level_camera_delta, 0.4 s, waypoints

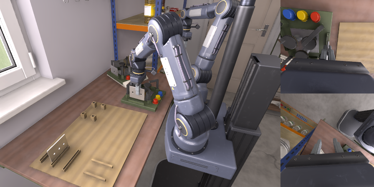R 301 368 1161, 0 100 0, 29 0 -96, 40. L -2 518 817, 0 100 0, -41 0 -91, 3. Base. Camera 1482, 1 54 84, 100 -2 0

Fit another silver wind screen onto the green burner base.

R500500500500499500500 L500506500500499500497 B500500500
